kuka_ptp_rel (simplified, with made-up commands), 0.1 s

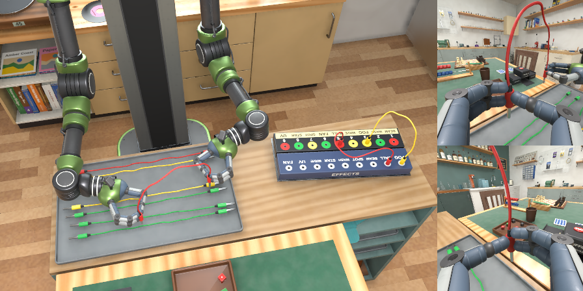R joints 9 10 76 82 -88 -1, 643 -97 165, 77 63 -14, 64 -77 6, 3, tips 0 -10 126, 12 9 130, -12 12 131. L joints 12 -3 94 84 -87 2, 581 108 197, 82 -56 -9, -57 -82 -7, 3, tips 0 9 125, 12 -11 130, -12 -12 130. Torso joints 635. Base. Camera 1233 5 1269, -58 12 -81, 21 98 0

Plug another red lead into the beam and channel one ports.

R: GRIP(0.0)
L: PTP_REL {A1 -0.02, A2 -0.03, A3 0.06, A4 -0.01, A5 0.02, A6 0.02}
L: GRIP(0.0)
SET_base({forward 1.6, left 16.1, turn_left 1.17})
